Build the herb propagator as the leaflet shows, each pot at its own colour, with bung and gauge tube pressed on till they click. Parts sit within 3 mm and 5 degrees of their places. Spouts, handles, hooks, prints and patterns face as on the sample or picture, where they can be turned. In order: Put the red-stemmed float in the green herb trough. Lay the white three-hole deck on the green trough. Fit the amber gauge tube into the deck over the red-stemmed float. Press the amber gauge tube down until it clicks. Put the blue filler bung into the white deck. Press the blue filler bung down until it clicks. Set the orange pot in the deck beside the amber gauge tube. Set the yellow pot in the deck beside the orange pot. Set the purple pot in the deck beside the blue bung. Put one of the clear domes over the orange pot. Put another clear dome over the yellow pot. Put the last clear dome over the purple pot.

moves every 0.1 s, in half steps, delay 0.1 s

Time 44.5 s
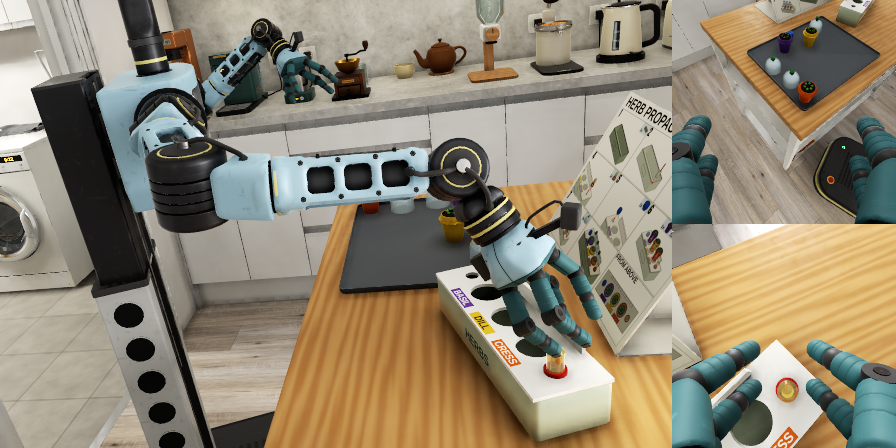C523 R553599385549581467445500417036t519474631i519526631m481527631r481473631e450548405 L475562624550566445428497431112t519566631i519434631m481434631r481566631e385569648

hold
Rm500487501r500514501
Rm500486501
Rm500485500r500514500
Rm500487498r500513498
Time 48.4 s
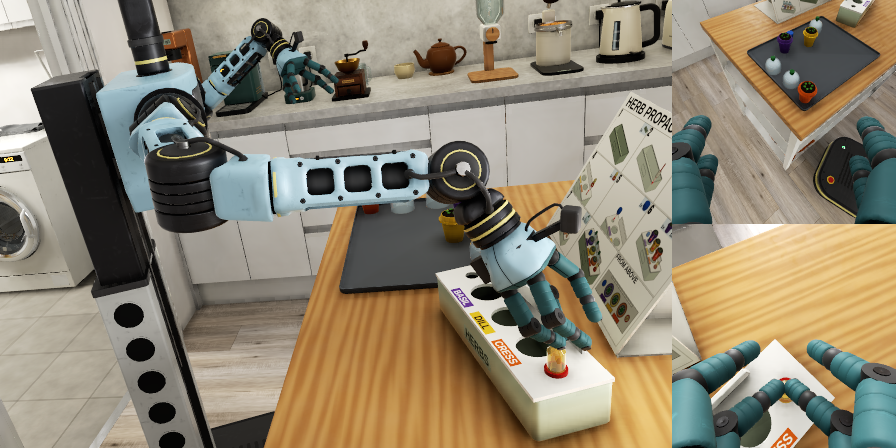C523 R553600384549581467445500417036t519474631i519526631m481508631r481493630e450548405 L475562624550566445428497431112t519566631i519434631m481434631r481566631e385569648

R504520497
R504526497m500498500
R505528497m500498500
R505530497
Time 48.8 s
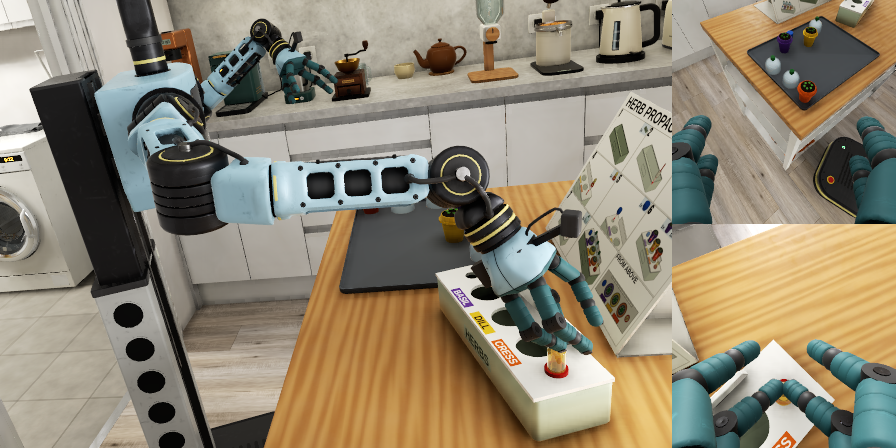C523 R553601384549580467444500417036t519474631i519526631m481506629r481492630e451550406 L474562625551566444428497431112t519566631i519434631m481434631r481566631e385569648

R508530498m500499502
Rm500501504
R506528501m500500503
R504518501m500500503
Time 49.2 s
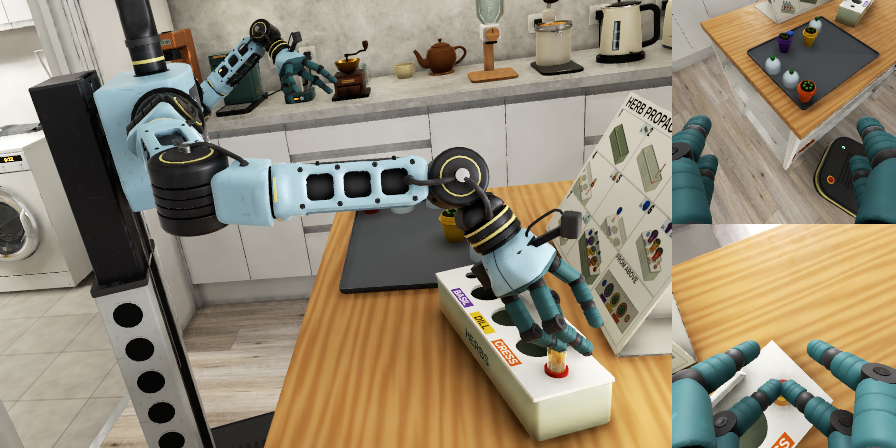C523 R553601384549580467444499417036t519474631i519526631m481505629r481491631e451551406 L474562625551566444428497431112t519566631i519434631m481434631r481566631e385569648

R503508504m500502504
R501496504m500503504
R499486504m500505504
R498486502m500505502
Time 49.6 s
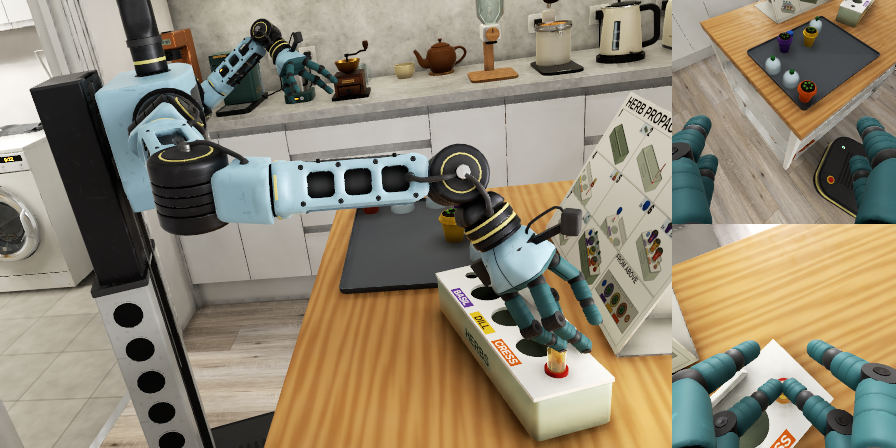C523 R553600384549581467445499417036t519474631i519526631m481506631r481491631e451550406 L475562625551566445428497431112t519566631i519434631m481434631r481566631e385569648

Rm500504500
Rm500501497
Rm500498497
Rm500497498
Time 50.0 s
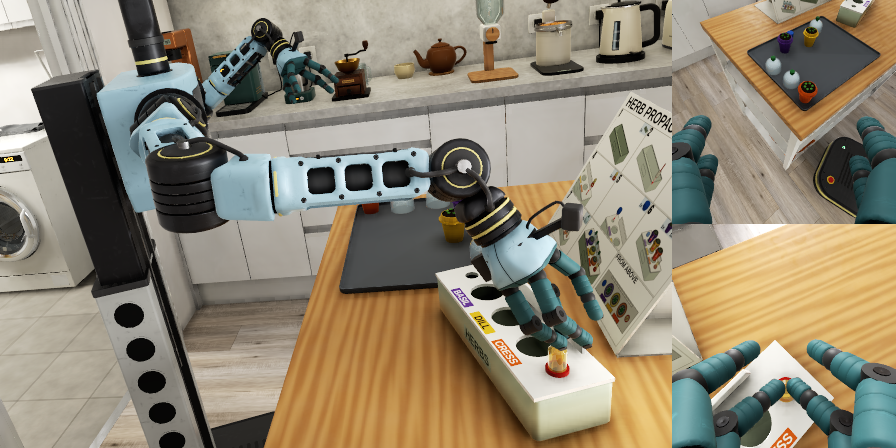C523 R553599384549581467445500417036t519474631i519526631m481509632r481493630e450548405 L475562624551566445428497430112t519566631i519434631m481434631r481566631e385569648

hold
Rm500510500r500490501
Rm500514500r500485501
Rm500514500r500485501
Rm500513500r500486500
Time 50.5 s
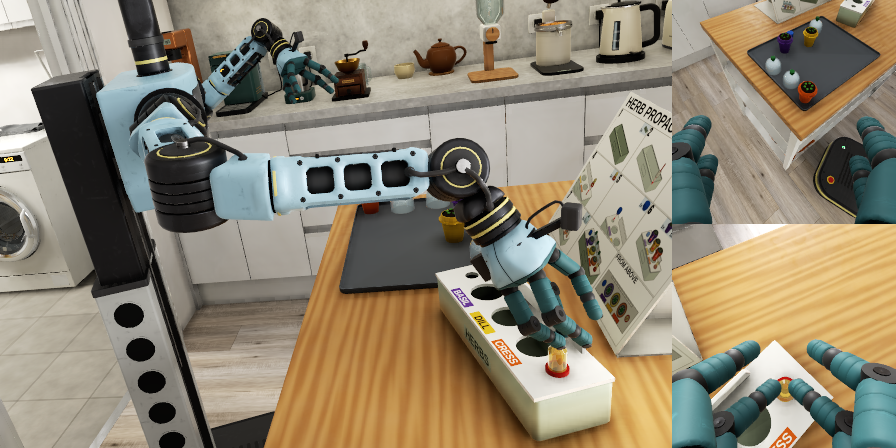C523 R553599384549581467445500417036t519474631i519526631m481514631r481487631e450548405 L475562624550566445428497431112t519566631i519434631m481434631r481566631e385569648

Rr500491500
hold
hold
hold
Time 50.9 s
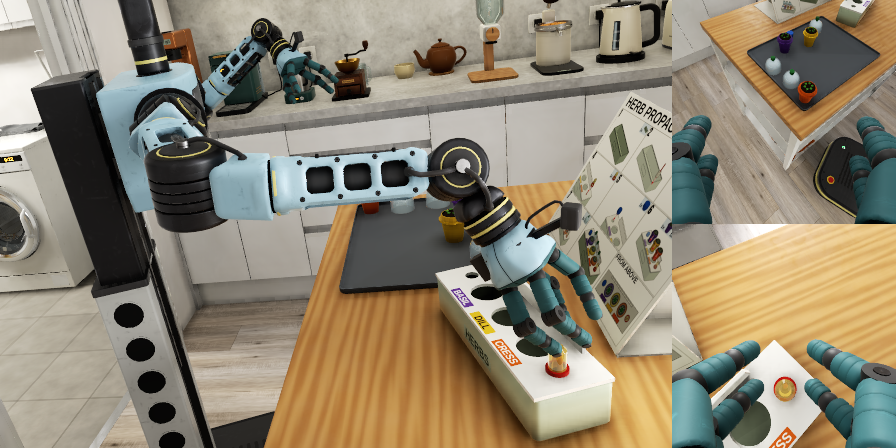C523 R553599384549581467445500417036t519474631i519526631m481527631r481474631e450548405 L475562624550566445428497431112t519566631i519434631m481434631r481566631e385569648

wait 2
R494506501
R490516502
R490526502
R492532502
R496532501
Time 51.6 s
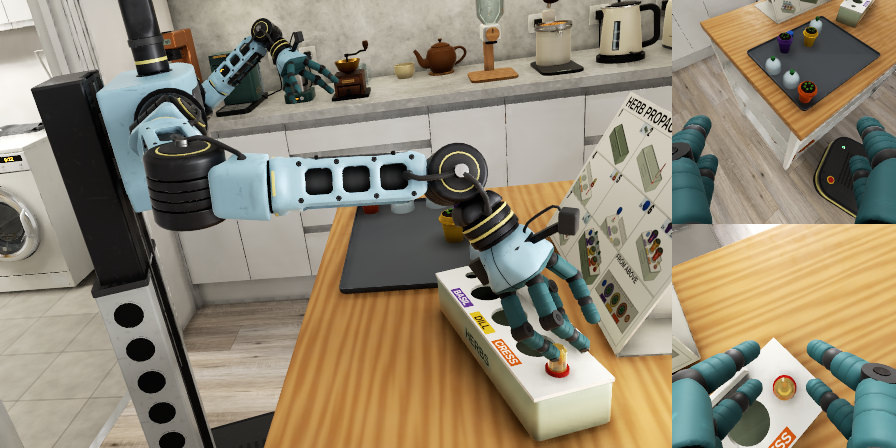C523 R553601384549581467445500417036t519474631i519526631m481527631r481473631e449548405 L475562624550566445428497431112t519566631i519434631m481434631r481566631e385569648

R498526500
R498518500
hold
hold
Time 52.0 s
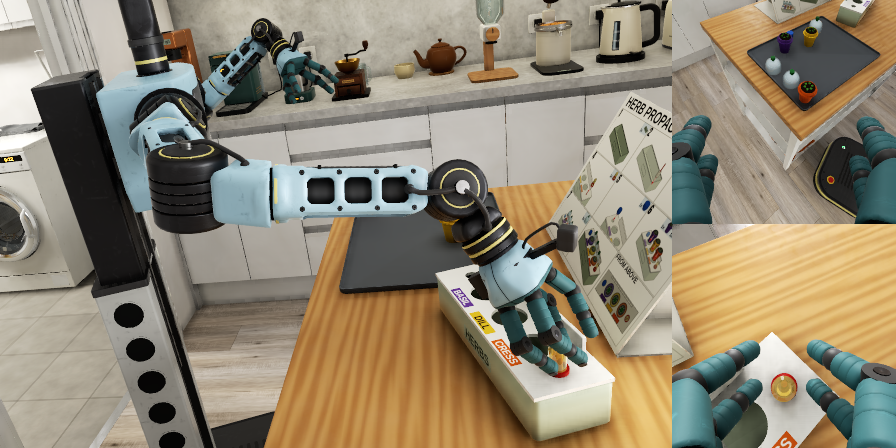C523 R552605385549581467445500417036t519474631i519526631m481527631r481473631e450549405 L475562624550566445428497431112t519566631i519434631m481434631r481566631e385569648

hold
hold
Rm500486501r500514501
Rm500482497r500519497
Rm500481496r500519496
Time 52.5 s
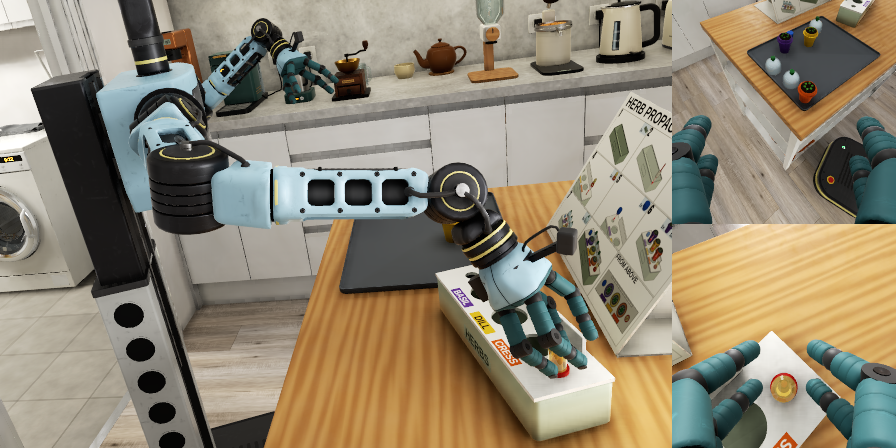C523 R552606385549581467445500417036t519474631i519526631m481525631r481475631e450549405 L475562624550566445428497431112t519566631i519434631m481434631r481566631e385569648

Rm500481494r500519494
Rm500479492r500522490
Rm500478490r500522489
Rr500522489
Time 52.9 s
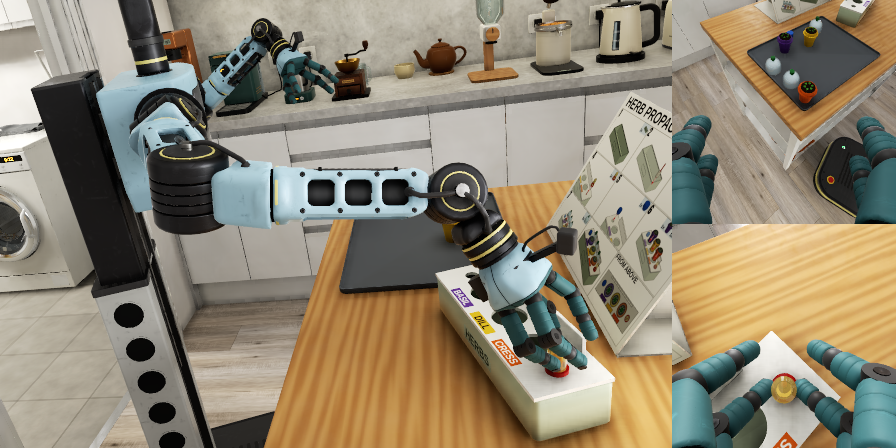C523 R552606385549581467445500417036t519474631i519526631m481515631r481485631e450549405 L475562624550566445428497431112t519566631i519434631m481434631r481566631e385569648

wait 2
R498496500
R500496500
R502498500
hold
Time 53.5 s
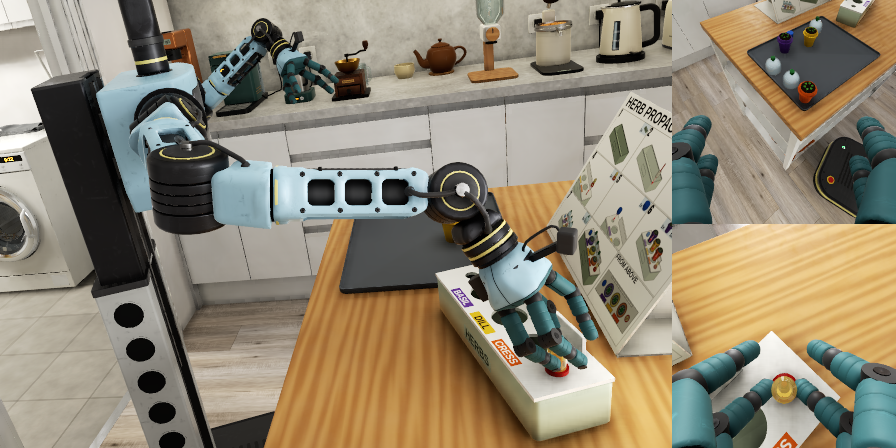C523 R552606384549581467445500417036t519474631i519526631m481515631r481485631e450549405 L475562624550566445428497431112t519566631i519434631m481434631r481566631e385569648

hold
R500498500
hold
hold
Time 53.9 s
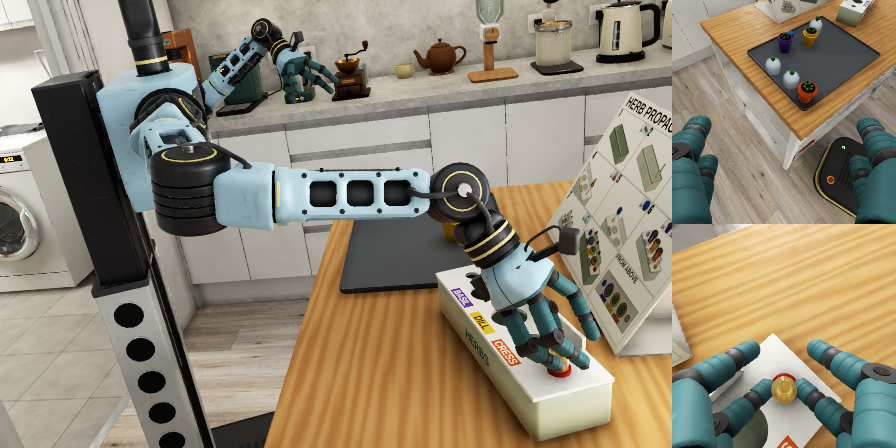C523 R553606384549581467445500417036t519474631i519526631m481515631r481485631e450550406 L475562624550566445428497431112t519566631i519434631m481434631r481566631e385569648

hold
Rm500515500r500485500
Rm500513499r500486499
Rm500513498r500487498
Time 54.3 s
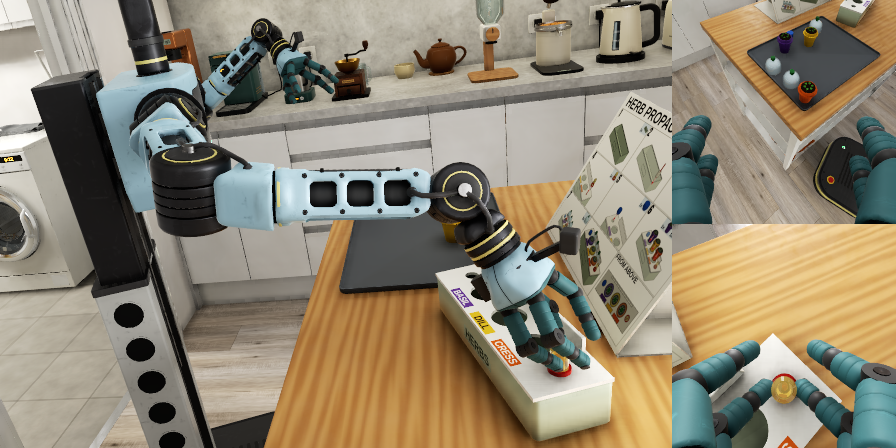C523 R553606384549581467445500417036t519474631i519526631m481518630r481482631e450550406 L475562624550566445428497431112t519566631i519434631m481434631r481566631e385569648

Rm500511499r500489499
Rm500503501r500497501
Rm500500502r500501502
Rm500497501r500503501
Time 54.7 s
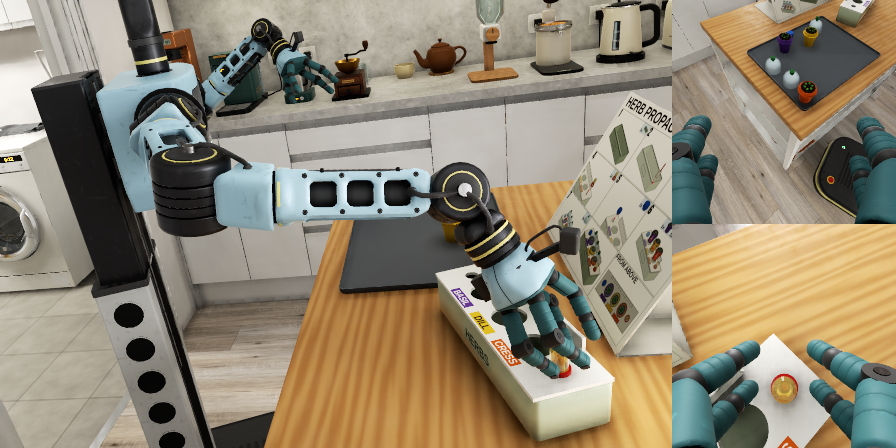C523 R553606384549581467445500417036t519474631i519526631m481530630r481470630e450550406 L475562624550566445428497431112t519566631i519434631m481434631r481566631e385569648

hold
hold
R498494500m500499500r500501500
R498486500503500504500
R500476498508500511500
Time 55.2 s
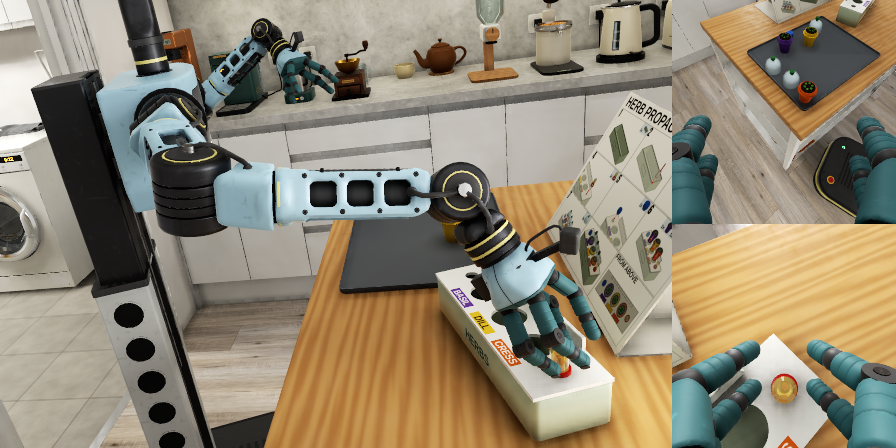C523 R553606384549581467445500417036t519474631i519526631m481527631r481473631e450550406 L475562624550566445428497431112t519566631i519434631m481434631r481566631e385569648

R500470498512502518500
R501468496515502524500
R502472498518500527500
R500478500515500524500
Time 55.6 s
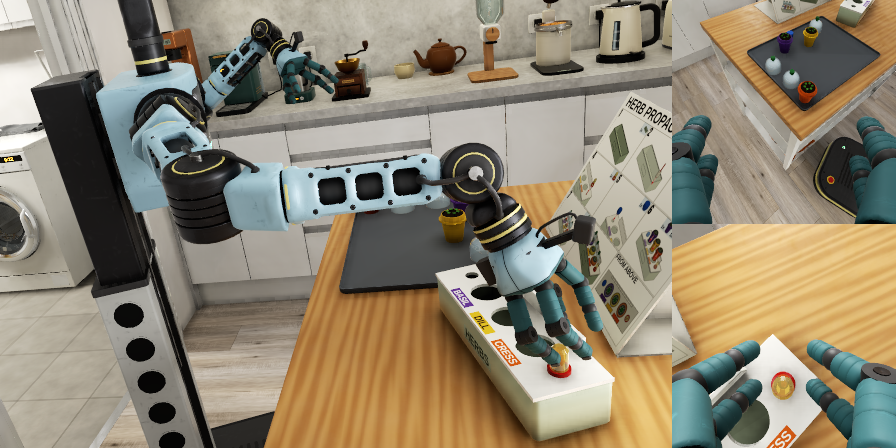C523 R553601384541587472444500417036t519474631i519526631m481527631r481473631e454553407 L475562624551566445428497431112t519566631i519434631m481434631r481566631e385569648

R498486502511498516500
R498492502506500509500
hold
hold
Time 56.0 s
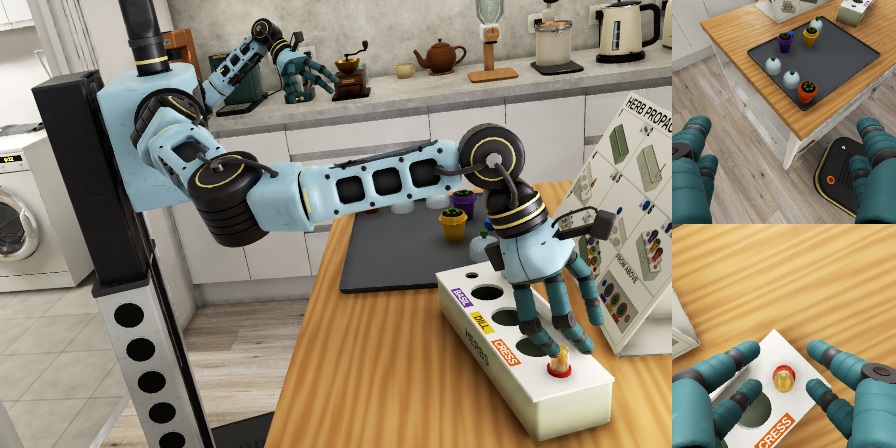C523 R553599384533592478444500417036t519474631i519526631m481527631r481473631e460556411 L475562624550566445428497431112t519566631i519434631m481434631r481566631e385569648

hold
hold
Rm500491500r500509500
Rm500487501r500514501
Rm500486500r500514500
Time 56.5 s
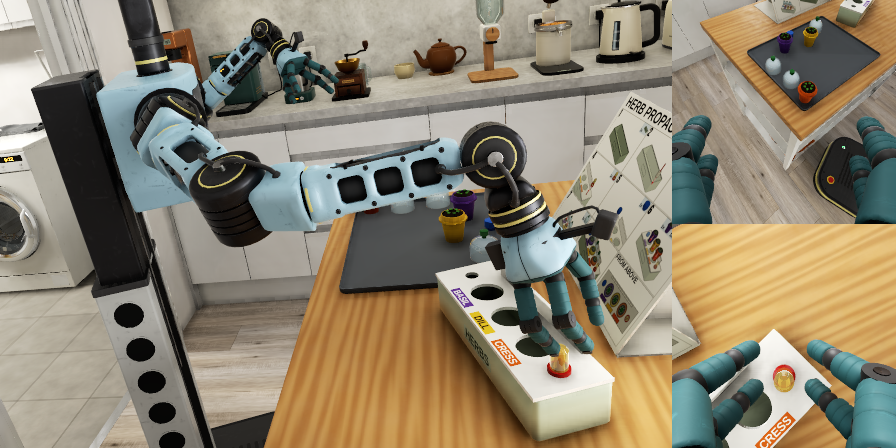C523 R553599384533592478444500417036t519474631i519526631m481526631r481474631e461557412 L475562624550566445428497431112t519566631i519434631m481434631r481566631e385569648

Rm500486499r500515499
Rm500489499
Rm500493499
hold
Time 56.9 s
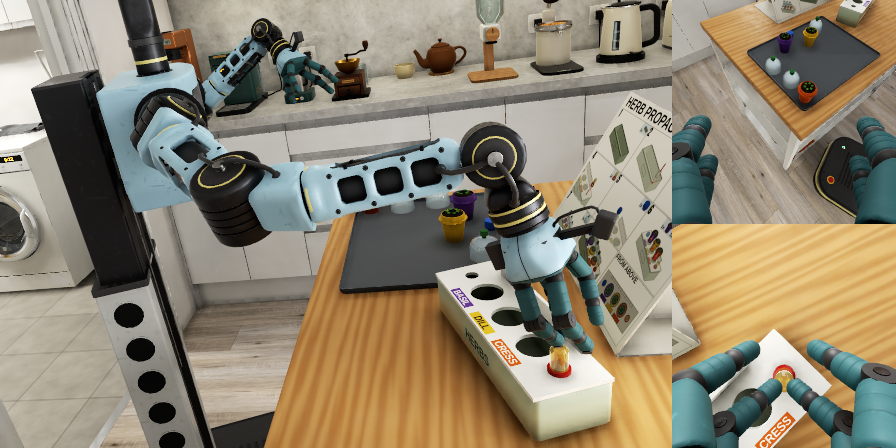C523 R553599384533592478444500417036t519474631i519526631m481509630r481492631e461557412 L475562624550566445428497431112t519566631i519434631m481434631r481566631e385569648

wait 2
R496504501
R498510498
R498514498
R500514498
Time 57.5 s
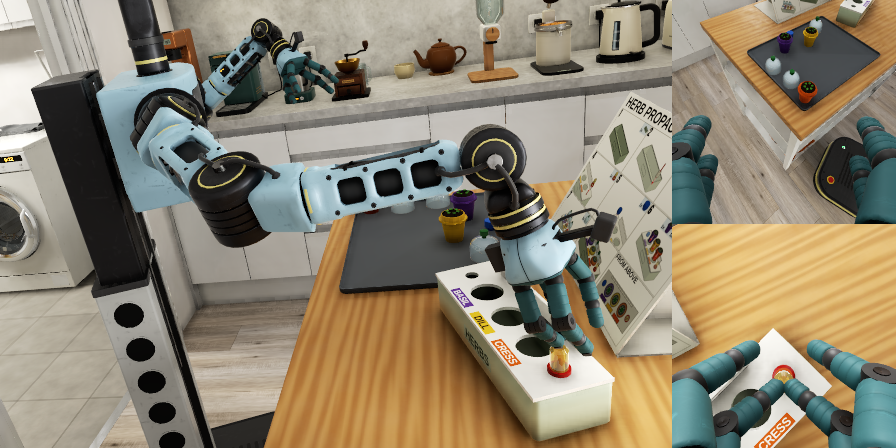C523 R553600384533592478444500417036t519474631i519526631m481507630r481493631e461557412 L475562624550566445428497431112t519566631i519434631m481434631r481566631e385569648

R500514500
R500514500m500498499
Rm500497499r500502499
R502514498m500496499r500503499
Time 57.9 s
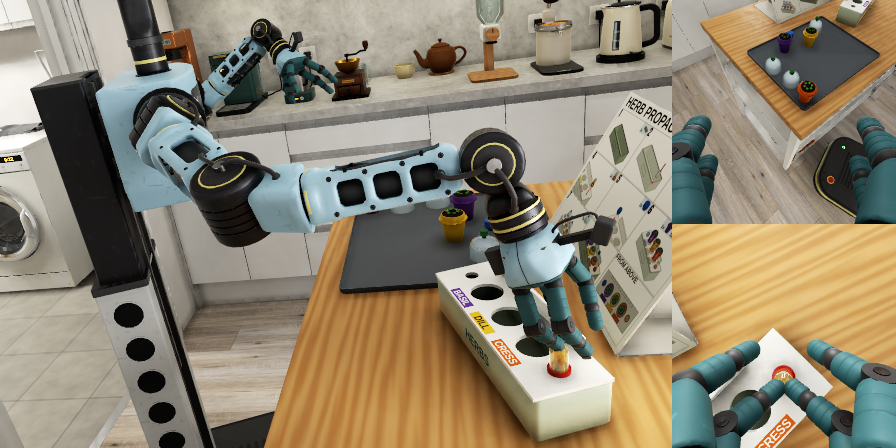C523 R553601384533592478444500417036t519474631i519526631m481508630r481493630e461557412 L475562625551566445428497431112t519566631i519434631m481434631r481566631e385569648

Rm500495499
R502514498m500494499r500504499
Rm500493499
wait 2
R504520497
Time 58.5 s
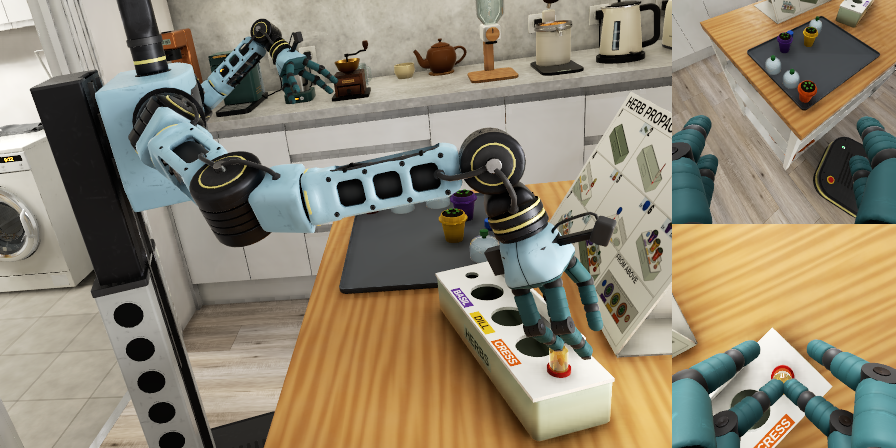C523 R553601384533592478444500417036t519474631i519526631m481506630r481493630e461557412 L475562625551566445428497431112t519566631i519434631m481434631r481566631e385569648

R505526497
R505530495
R507534495m500500499r500501500
R507536495r500502499
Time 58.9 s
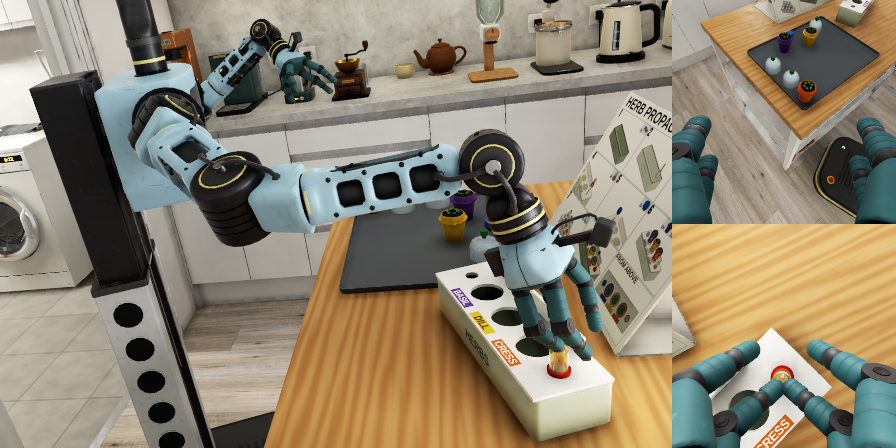C523 R553601384533592478444500417036t519474631i519526631m481506630r481493630e462558412 L474562625551566444428497431112t519566631i519434631m481434631r481566631e385569648

R509538494r500503500
hold
Rm500498502r500503502
Rm500497503
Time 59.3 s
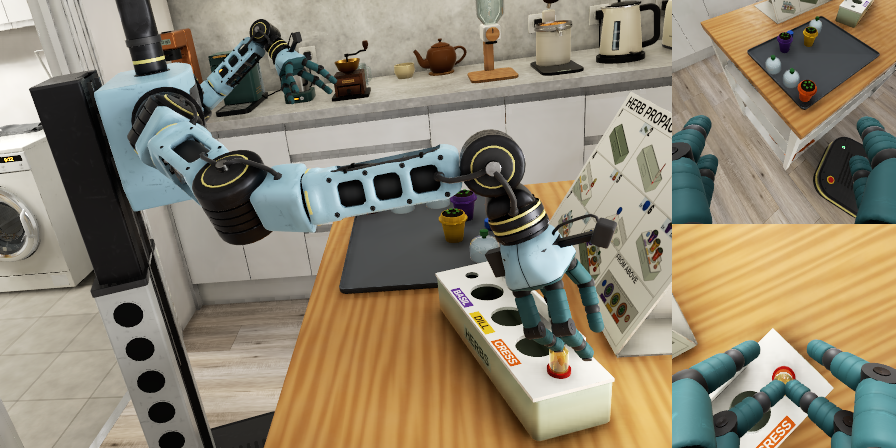C523 R553602384533592478444500417036t519474631i519526631m481508629r481494629e462558413 L474562626551566444428497431112t519566631i519434631m481434631r481566631e385569648

hold
R507538493
hold
R509538494
R507530495
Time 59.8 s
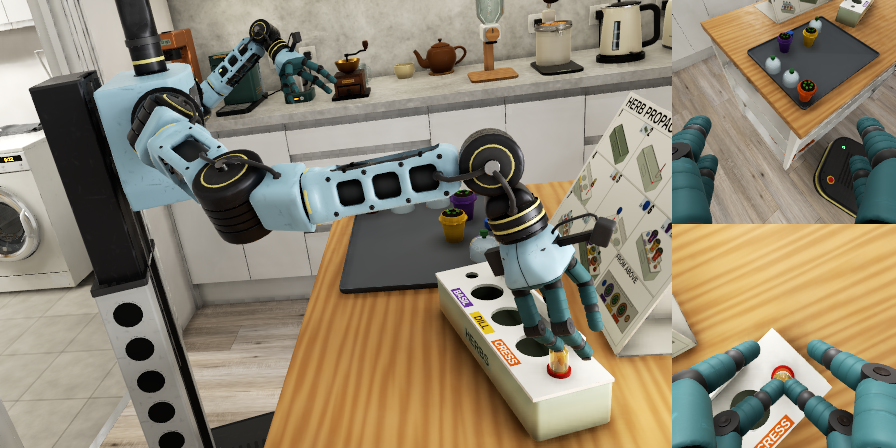C523 R553601384533592478444501417036t519474631i519526631m481506631r481493631e463558413 L474562625551566444428497431112t519566631i519434631m481434631r481566631e385569648

R504520497
R502510500
R500500500
R500492500
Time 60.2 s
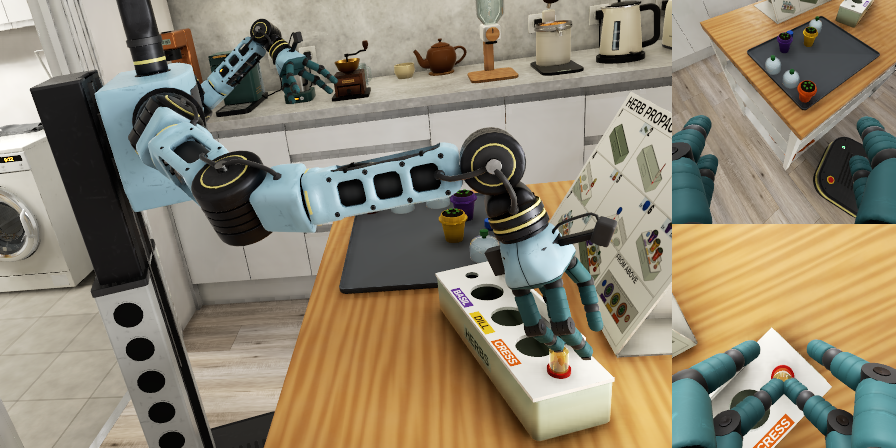C523 R553601384532592478444500417036t519474631i519526631m481506631r481494631e462558413 L475562625551566445428497431112t519566631i519434631m481434631r481566631e385569648

R498486500m500500497r500500497
R498484500m500502497r500500498
Rm500499497
Rm500499499
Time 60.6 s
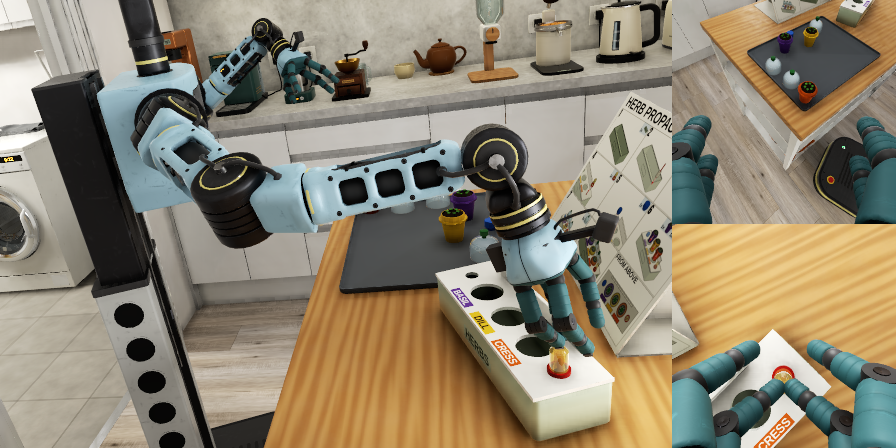C523 R553600384532592478444500417036t519474631i519526631m481508630r481493630e461557412 L475562624550566445428497431112t519566631i519434631m481434631r481566631e385569648

hold
hold
Rm500499500
R500500502
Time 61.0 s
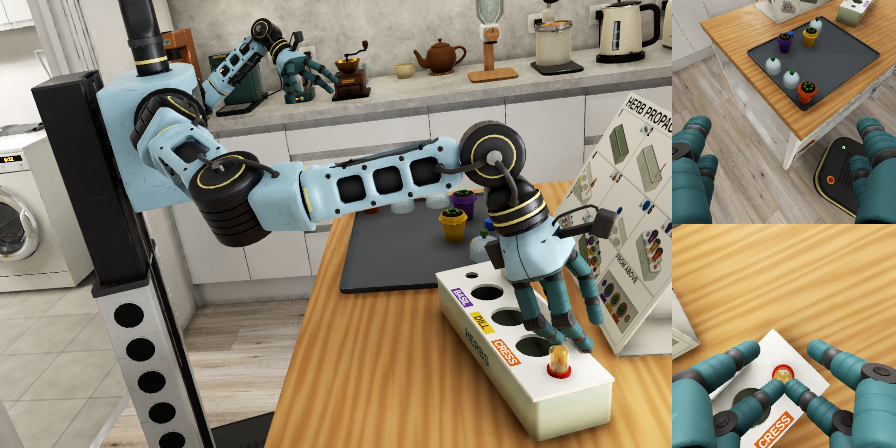C523 R553599384533592478444500417036t519474631i519526631m481508630r481493630e461557412 L475562624550566445428497431112t519566631i519434631m481434631r481566631e385569648

hold
R498500500500498500500
hold
hold
hold
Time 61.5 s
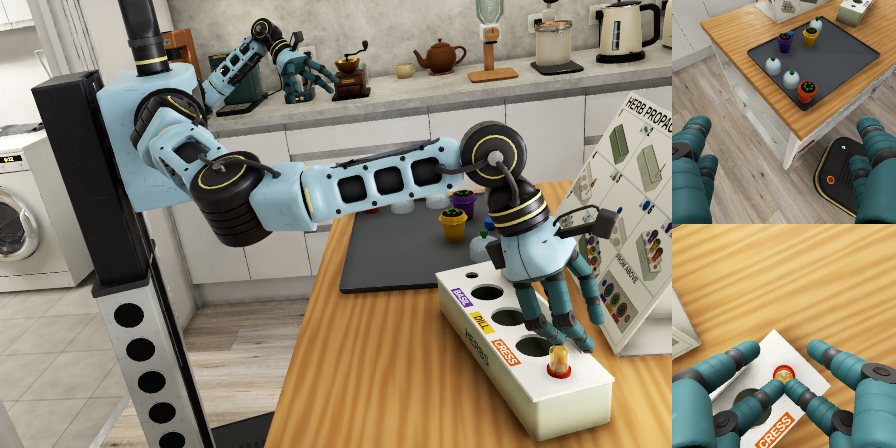C523 R553599384533592478445500417036t519474631i519526631m481508630r481493630e461557412 L475562624550566445428497431112t519566631i519434631m481434631r481566631e385569648

hold
R497484507t500497500i500503500m500521501r500478501
R499470516500498500500
R501458547500490498500
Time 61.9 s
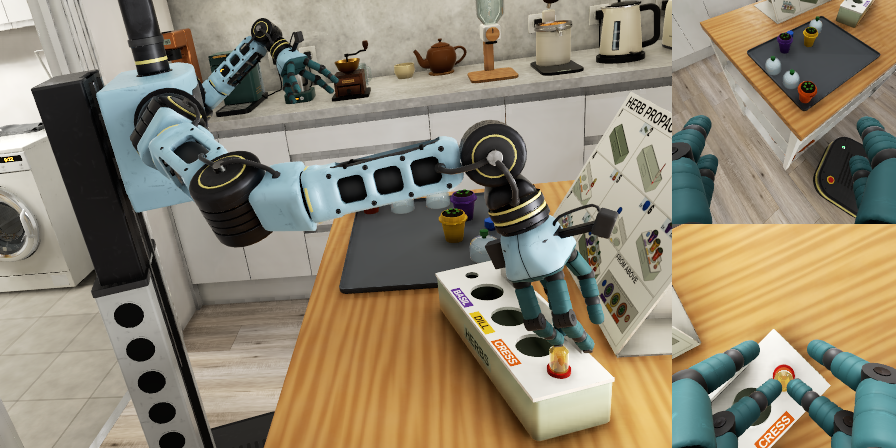C523 R553598384533592478445500417038t519472631i519527631m481515631r481485631e461557412 L475562624550566445428497431112t519566631i519434631m481434631r481566631e385569648

R504458581499482496500
R506470613497474496500m500504500
R508484631497472496500
R508500643499470496500
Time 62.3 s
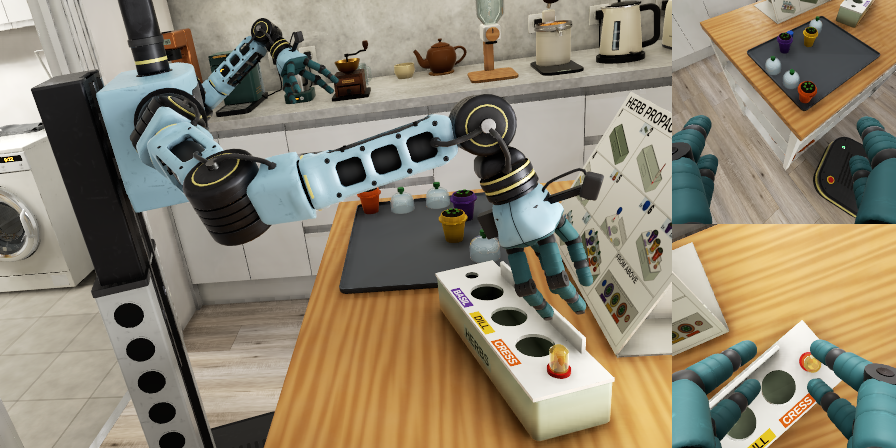C523 R555592396536591480453500412042t519471631i519529631m481528631r481471631e460555411 L475562624550566445428497431112t519566631i519434631m481434631r481566631e385569648

R509512649499468496500
R510520651499468496500 L498498500
R510524651499468496500
R509528649501468496500
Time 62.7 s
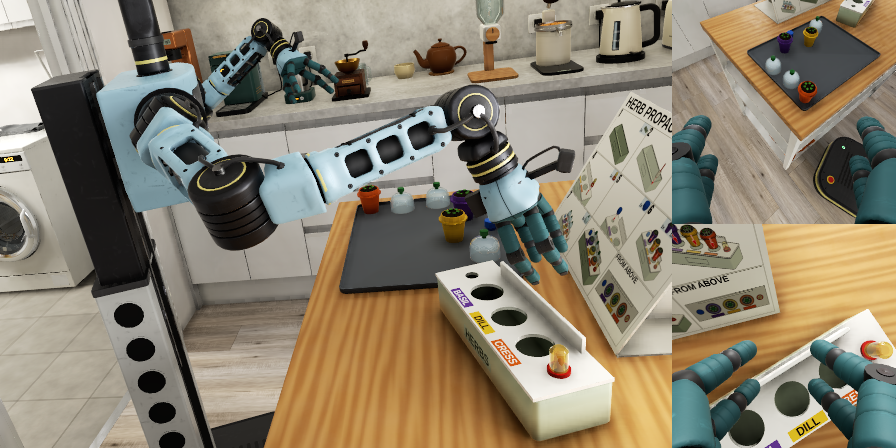C523 R557594419541590485468499405042t519471631i519529631m481529631r481471631e460558411 L475562624550566445428497431112t519566631i519434631m481434631r481566631e385569648

R509528649501468494500e528530527
R509528649501468494500
R509526647501468494500
R509526647501468496500
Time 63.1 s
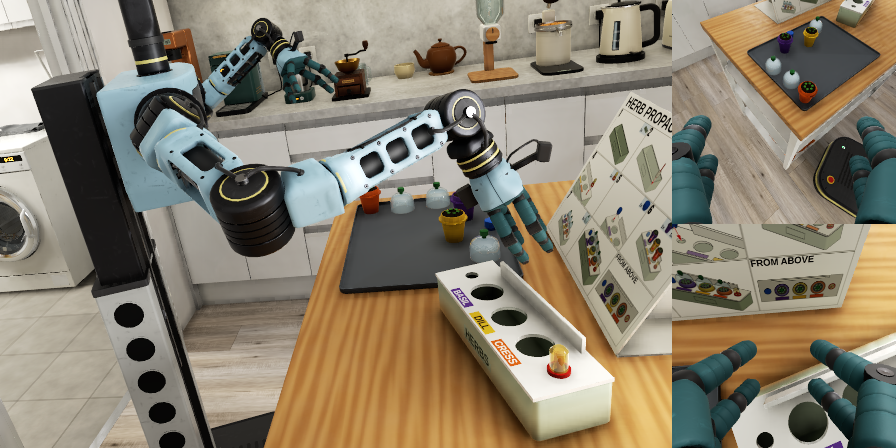C523 R559599442545589492484499401042t519471631i519529631m481529631r481471631e464563415 L475562625550566445428497431112t519566631i519434631m481434631r481566631e385569648

R509526647501468496500
R509526647501468494500
R509526649501468494500
R509526647501466494500e542530565
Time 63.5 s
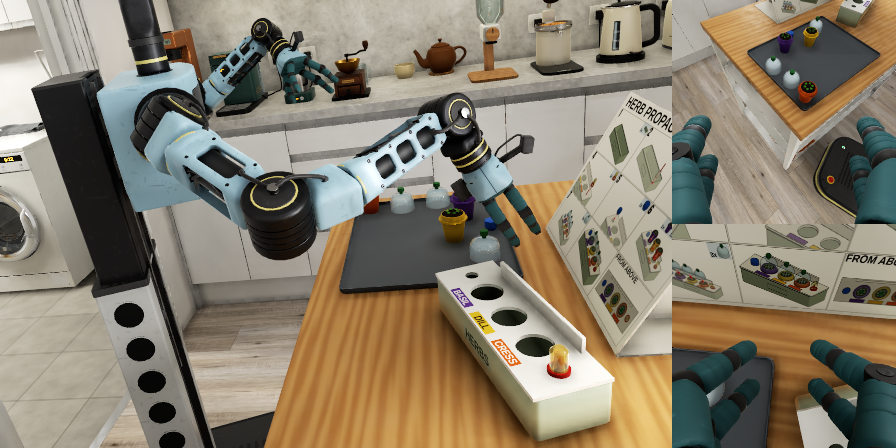C523 R561603465548588500501500400042t519471631i519529631m481529631r481471631e471569423 L475562625550566445428497431112t519566631i519434631m481434631r481566631e385569648

R509526647503466493500e542526569
R511526645503468493500
R511528645503468493500
R511528645503468495500
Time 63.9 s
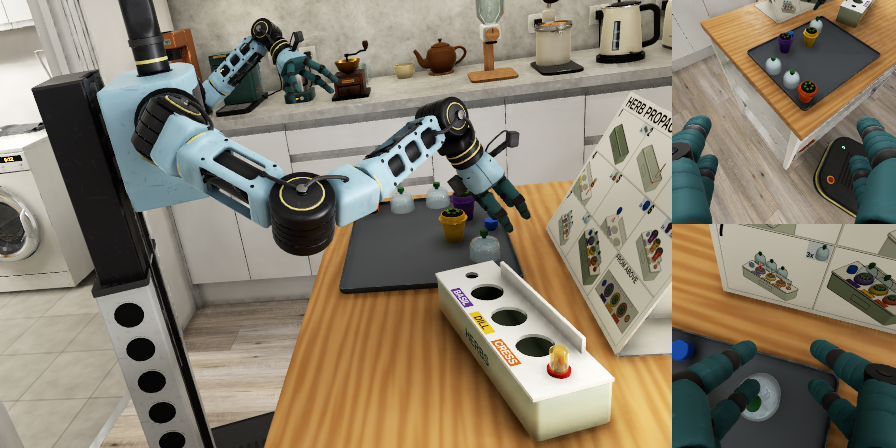C523 R563607489550586509519500402042t519471631i519529631m481529631r481471631e477573434 L475562625550566445428497431112t519566631i519434631m481434631r481566631e385569648

R511530645503470495500
R509530639503472495500
R507532629501474494500
R506532603501482496500e518506570
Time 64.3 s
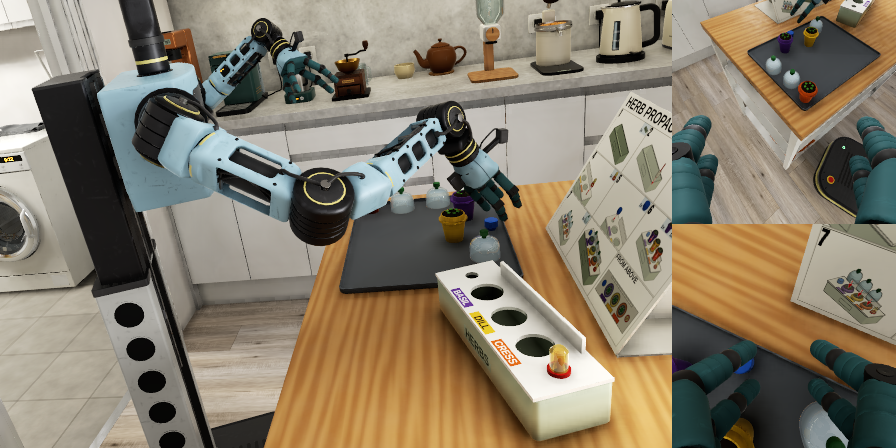C523 R565612511549585518534500406042t519471631i519529631m481529631r481471631e483577447 L475562625550566445428497430112t519566631i519434631m481434631r481566631e385569648

R504528573
R502520540502494498500
hold
hold
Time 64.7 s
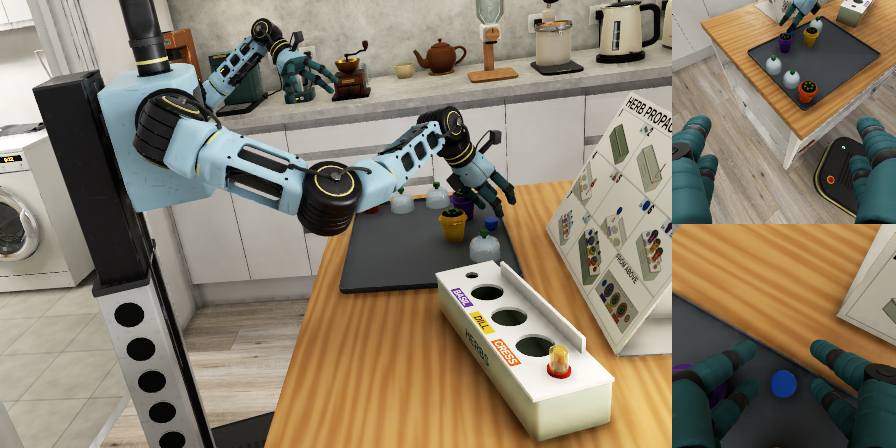C523 R566616523549585521540500408042t519471631i519529631m481529631r481471631e485578457 L475562625551566445428497431112t519566631i519434631m481434631r481566631e385569648

hold
hold
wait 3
R499500494
hold
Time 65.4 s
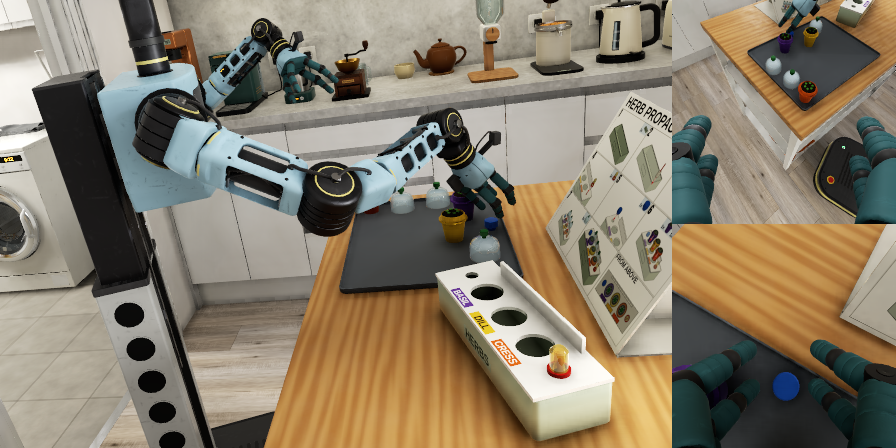C523 R566617524549584522541500409042t519471631i519529631m481529631r481471631e485578457 L475562625550566445428497431112t519566631i519434631m481434631r481566631e385569648

hold
R497498496
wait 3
R497512496
R497522496
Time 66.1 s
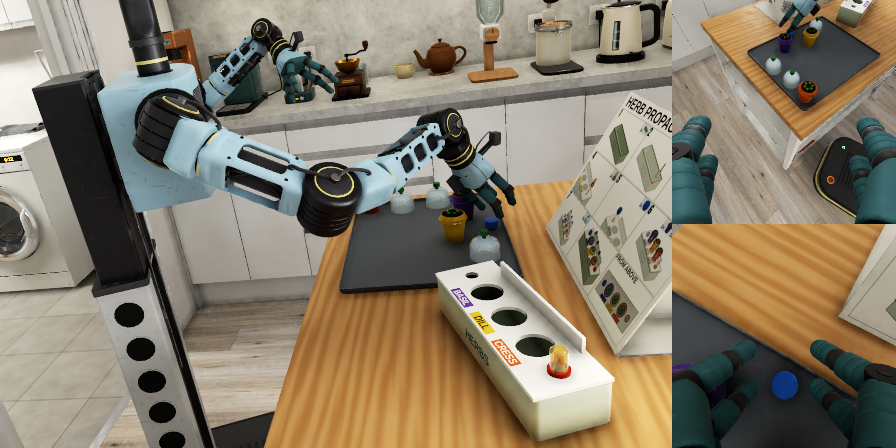C523 R566617523549584522541500409042t519471631i519529631m481529631r481471631e485578457 L475562625550566445428497431112t519566631i519434631m481434631r481566631e385569648

R497532496
R500530498
R500522498
hold
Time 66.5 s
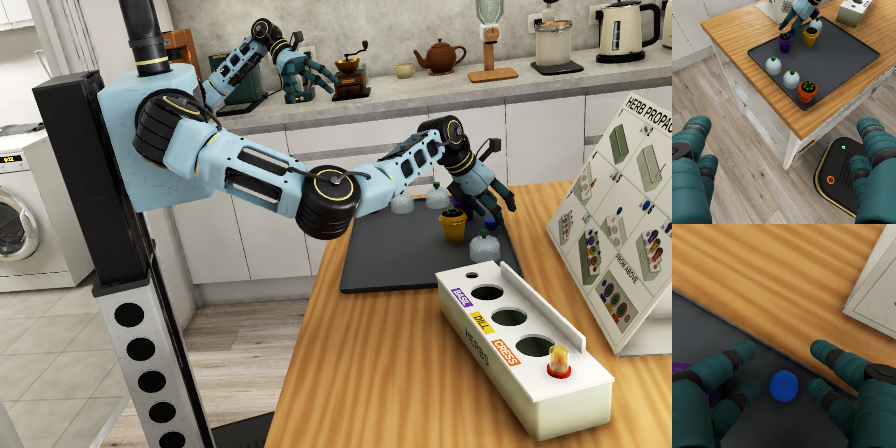C523 R566621523549584522541500409042t519471631i519529631m481529631r481471631e484579457 L475562625550566445428497431112t519566631i519434631m481434631r481566631e385569648

hold
hold
hold
Rm500492500r500508500
Rm500483499r500517499
